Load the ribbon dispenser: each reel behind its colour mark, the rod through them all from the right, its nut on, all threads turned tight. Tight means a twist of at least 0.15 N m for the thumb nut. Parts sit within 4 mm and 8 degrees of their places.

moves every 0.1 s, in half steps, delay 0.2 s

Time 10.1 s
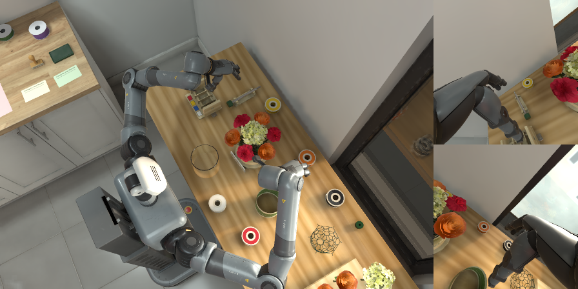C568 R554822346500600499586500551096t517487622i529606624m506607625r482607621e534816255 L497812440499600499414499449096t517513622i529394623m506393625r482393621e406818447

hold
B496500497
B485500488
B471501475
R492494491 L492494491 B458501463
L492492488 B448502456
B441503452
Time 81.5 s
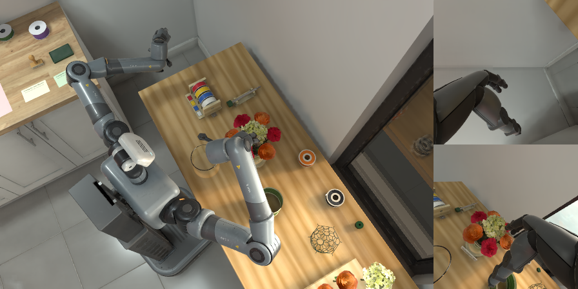C568 R509807367499600499573501569096t517487622i529606623m506607625r482607621e527801279 L413859527440571537448500415084t517503624i528403625m506403624r487460567e350804447

hold
Rm500499500
Rm500485500r501492501
Rm500453486r503463497
Ri500499500m500444466r505438472
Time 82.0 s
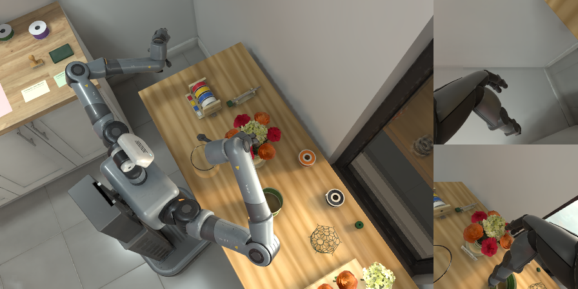C568 R509807367500600500573501569096t517487622i529606623m506607625r482607621e527801279 L413859527440571537448501415084t517503624i528403625m506403624r487460567e350804446

Rm500456454r504445451
Rm500481464r502471454
Rr500493474
Rm500499494
Rr500500495
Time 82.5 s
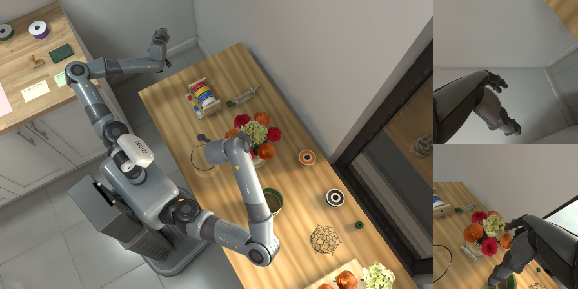C568 R509807366500600500573500569071t517487622i529605624m506545581r487540578e527801279 L413859527440571537448501415084t517503624i528403625m506403624r487460567e350804446

R523510499497502500500t500505502i499490502r500501496
R564526494491506502500t500511502i498484502
R594538489487510503500i499485501
R606544486487512503500t500511501i499489500
R606544486486512502500t500511500i500497500
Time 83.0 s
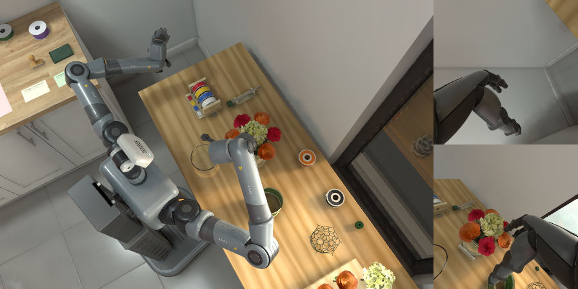C568 R515809366499600497574503567062t517492623i528596625m506544575r487540567e526802277 L412859527440571537448501415084t517503624i528403625m506403624r487460567e350804446

R603544489486512502500t500510500i500496500
R601544488486512502500t500501500i500497500
R600546483486514499500t500510500i499484498m500500497r500500498
R596548479485516498500t500502500i500498500m500499500r500499500
R592550471482518495500t500501499
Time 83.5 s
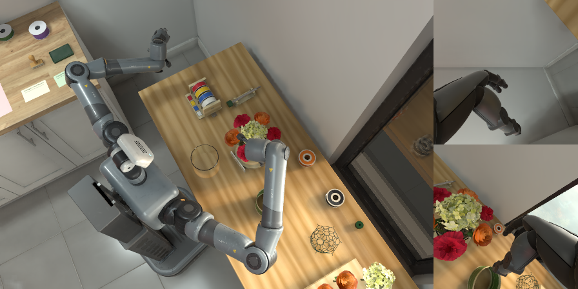C568 R542821362495599484580514558042t517506624i527585625m506544575r487541567e525805273 L412859527440571537448501415084t517503624i528403625m506403624r487460567e350804446

R587550466481522493500t500499499i500503500m500500501r500500501
R583552461479524489500i500503500
R582556457478526487500t500501500
R582556454478526487500i500502500
R582556454477526486500
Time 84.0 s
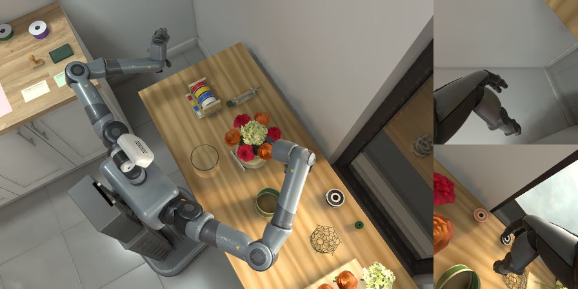C568 R567834353494595469590518539037t517509623i527581625m506544575r487540567e527808275 L413859527440571537448501415084t517503624i528403625m506403624r487460567e350804446

R582556454477526486500
R581556455480524486500
R583554455481520485500
R585556454483516483500
R584556453484510482500
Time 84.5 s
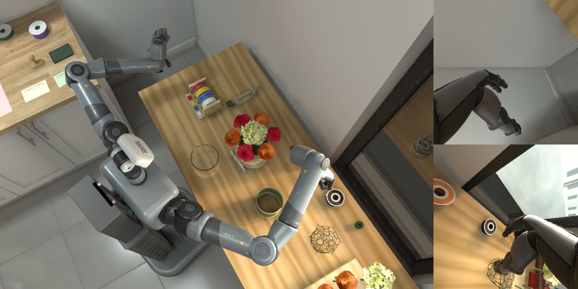C568 R589849340495587451598514514037t517510623i527583625m506544575r487540567e530813279 L413859527440571537448501415084t517503624i528403625m506403624r487460567e350804446

R582554454486504481500
R582554454487500482500
R585554454488500481500
R583554455488498481500
R583554455488498481500
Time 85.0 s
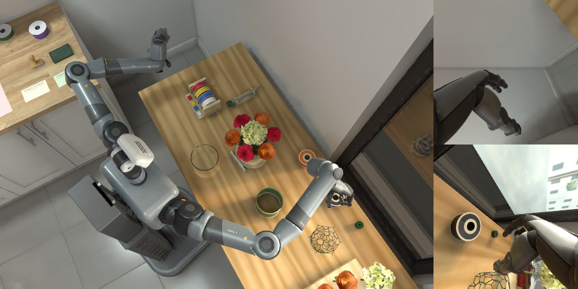C568 R612864326502579439600501504037t517510623i527583625m506544575r487540567e532818283 L413859527440571537448501415084t517503624i528403625m506403624r487460567e350804446

R583554455488498481500
R564542467492498485500
R532520485
R507502499499498496500
hold
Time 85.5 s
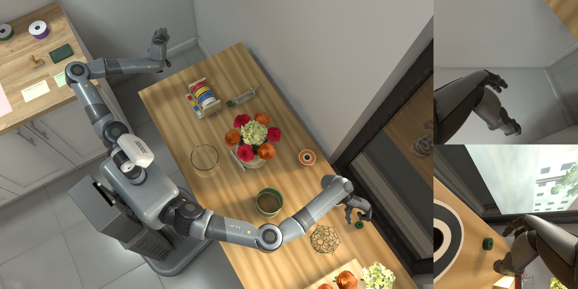C568 R633878313513571431599487505037t517510623i527583625m506544575r487540567e534826290 L413859527440571537448501415084t517503624i528403625m506403624r487460567e350804446

hold
hold
hold
hold
hold
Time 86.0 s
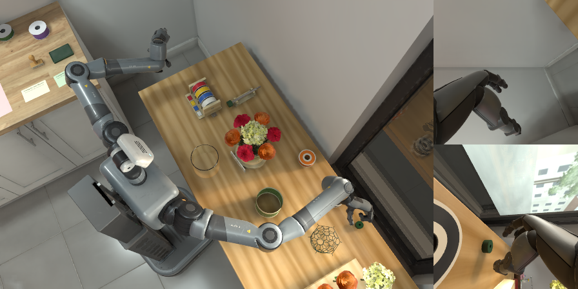C568 R634878313515570430599485506037t517510623i527583625m506544575r487540567e534826291 L413859527440571537448501415084t517503624i528403625m506403624r487460567e350804446

R500498503500486500500
R500500503500474500500
R497500500500470500500
R496498501501468499500
R497498503501468499500
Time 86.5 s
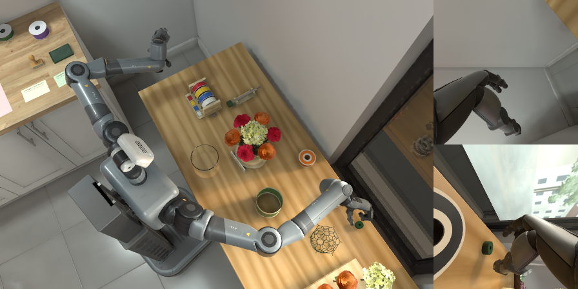C568 R634878314523570433597485518037t517510623i527583625m506544575r487540567e533825287 L413859527440571537448501415084t517503624i528403625m506403624r487460567e350804446

R497500503500472500500
R497500503501482501500
hold
hold
hold
